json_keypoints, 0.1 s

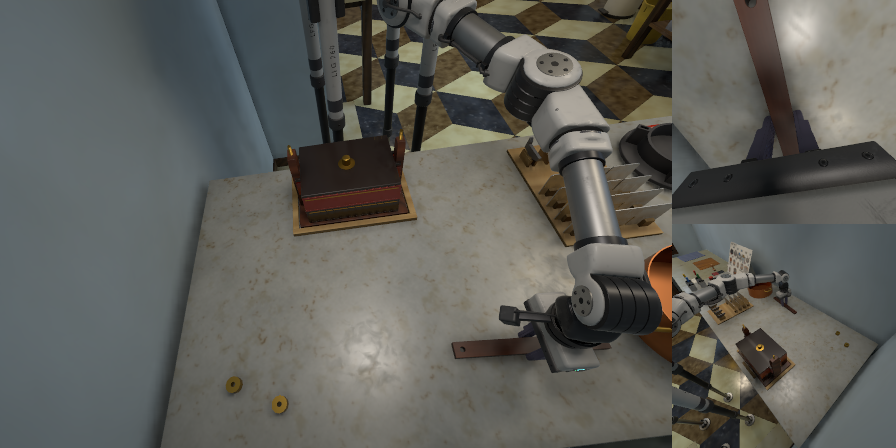R 921 -28 13, 0 -1 -100, -97 25 0, 27. Base. Camera 952 -352 623, -56 9 -83, 29 95 -9
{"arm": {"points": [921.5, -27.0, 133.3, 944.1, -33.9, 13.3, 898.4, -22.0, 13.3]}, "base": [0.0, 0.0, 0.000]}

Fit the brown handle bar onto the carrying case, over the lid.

{"arm": {"points": [921.5, -27.0, 145.3, 930.9, -30.5, 25.3, 911.6, -25.4, 25.3]}, "base": [0.0, -0.1, 0.000]}
